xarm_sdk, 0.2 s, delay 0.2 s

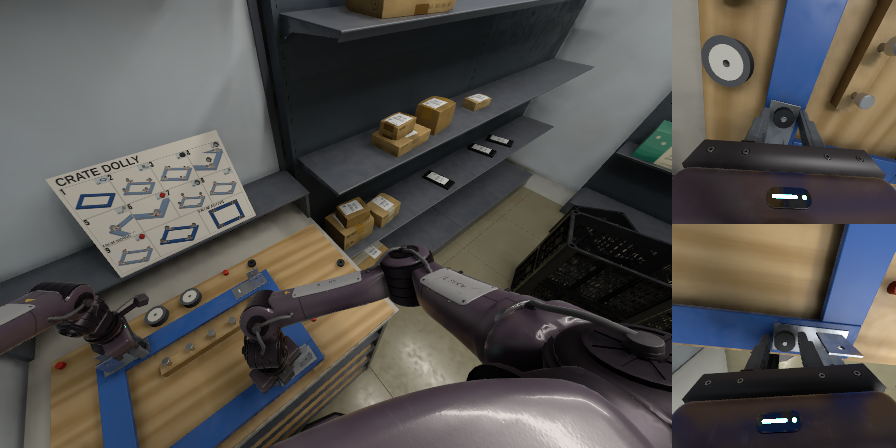R 319 52 56, 0 0 -100, 48 -88 0, 39. L 517 412 55, 0 0 -100, -89 -46 0, 41. Base. Camera 131 -24 792, 63 -23 -74, -34 -94 0
right.set_servo_cartesian([319.1, 52.0, 55.9, -179.9, 0.0, 28.8])
right.set_gripper_position(305)
left.set_servo_cartesian([516.7, 411.6, 55.5, 179.9, 0.0, -62.8])
left.set_gripper_position(316)
base.move(0.0, 0.0, 0.0)

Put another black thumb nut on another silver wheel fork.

right.set_servo_cartesian([319.6, 51.6, 56.8, -179.9, -0.2, 28.6])
right.set_gripper_position(370)
left.set_servo_cartesian([516.7, 412.3, 56.9, 179.9, 0.0, -63.1])
left.set_gripper_position(370)
